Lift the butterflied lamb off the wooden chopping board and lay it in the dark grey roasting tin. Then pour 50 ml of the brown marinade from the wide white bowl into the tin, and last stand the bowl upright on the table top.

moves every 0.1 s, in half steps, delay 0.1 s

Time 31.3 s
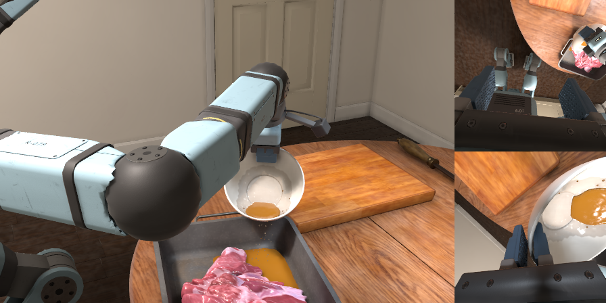C525 R519617497505593536488537408013e481574387 L490539542500600500539500408094e413524598

R492510524465500503500
R485512532464500506500
R469516547464500506500
R454522559465500503500
R448522564465498503500e520482606
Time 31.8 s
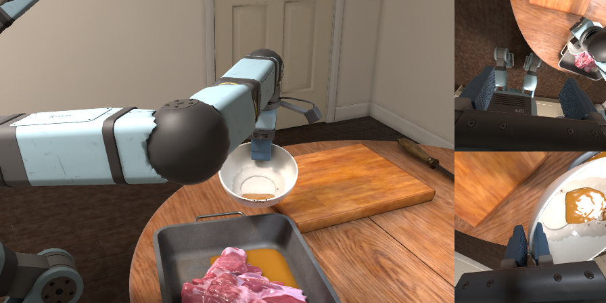C525 R516622506500600503487503401013e489568409 L490539542500600500539500408094e413524598

R444520565467498504500e514482613
R444516570471500503500e508488607
R442514570475500503500e502496604
R441514568484500502500e498500593
R443518563489500500500e496506581
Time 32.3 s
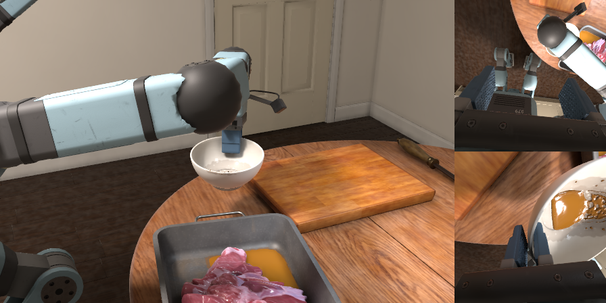C525 R502627523497597476487476404013e492565438 L490539542500600500539500408094e413523598

R458534547492500501500e496516562
R475552529e499528541
R490566513e501534525
R497566503
R498554501
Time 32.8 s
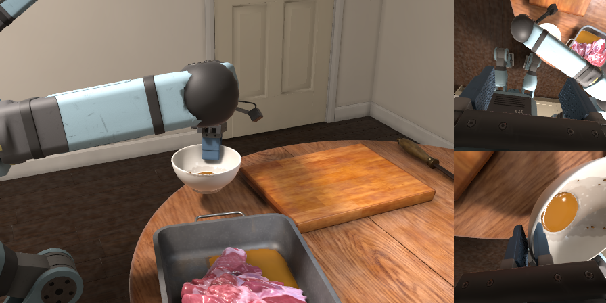C525 R491639536496595469487469406013e492571453 L490539542500600500539500408094e413523598

R500538500
R500528500
R500520500
R499510498
hold
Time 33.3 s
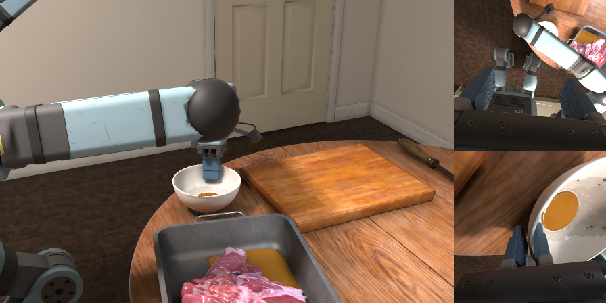C525 R491650536496595469487469406013e492577455 L490539542500600500539500408094e413523598

R500500500498500501500
hold
hold
R499502498500500500529
hold
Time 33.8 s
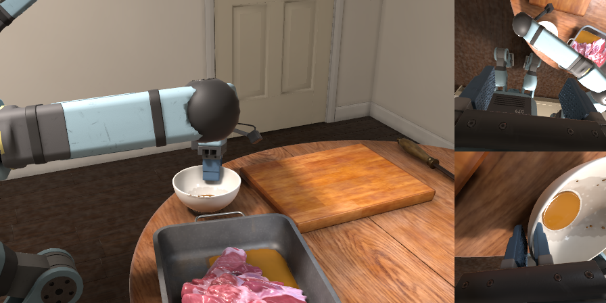C525 R491651536497595468487468406013e492577455 L490539542500600500539500408094e413523598

hold
hold
hold
hold
R501496502
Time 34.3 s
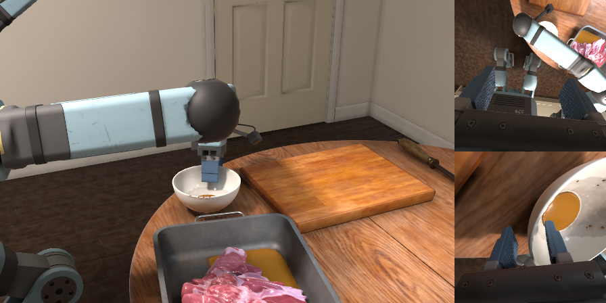C525 R491651536497595468487468406042e492577455 L490539542500600500539500408094e413523598

R501478508
R501456514500500500513e496472506
R502434521e494462511
R502418527500500500540e491458516
R504412531
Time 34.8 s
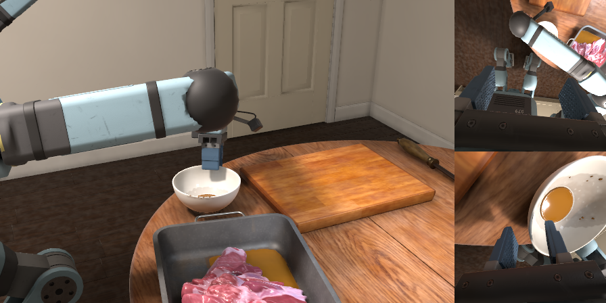C525 R491642539496595468487468406050e492572457 L490539542500600500539500408094e413523598

R505416528500500500522
R502436521
R501456514
R503478507
hold
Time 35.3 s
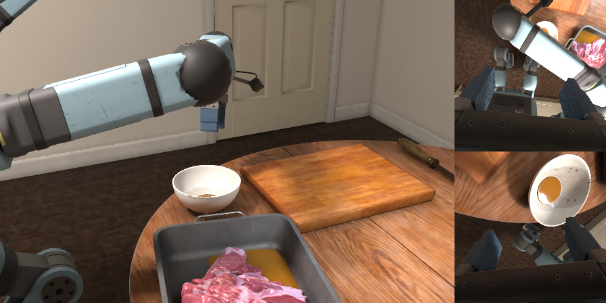C525 R492622545497595468487468406094e489564461 L490539542500600500539500408094e413523598

R498500501
hold
hold
hold
hold
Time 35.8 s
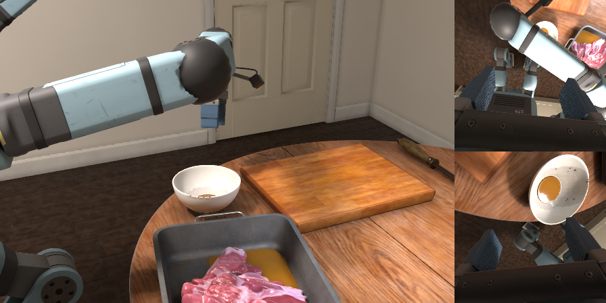C525 R492621546496595468487468406094e489563461 L490539542500600500539500408094e413523598

hold
hold
hold
hold
hold
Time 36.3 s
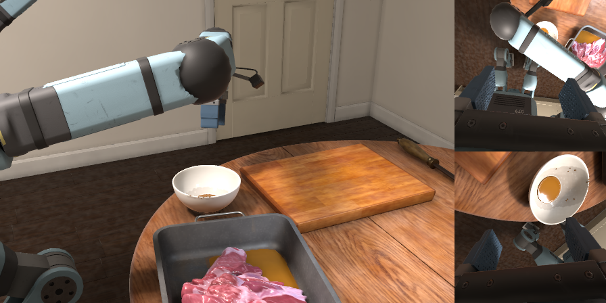C525 R492622546497595468487468406094e489563461 L490539542500600500539500408094e413523598

hold
hold
hold
hold
hold
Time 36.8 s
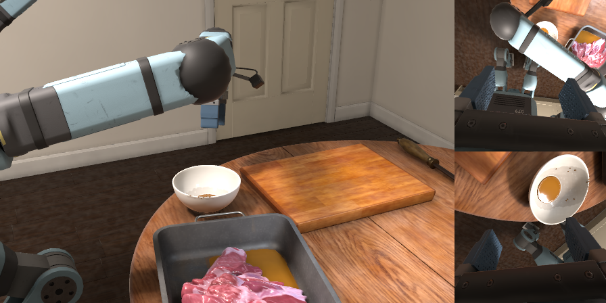C525 R492622546496595468487468406094e489563461 L490539542500600500539500408094e413523598

done
